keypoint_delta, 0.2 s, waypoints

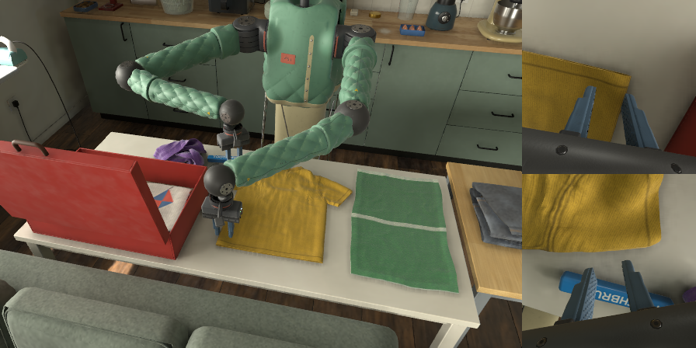R -96 892 1170, 0 100 1, -90 0 -44, 31. L -108 892 804, 0 100 0, -98 0 21, 32. Base. Camera 1739, 0 64 77, 100 -1 0

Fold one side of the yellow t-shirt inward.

R499500498500499497498499501 L500500500 B500500500
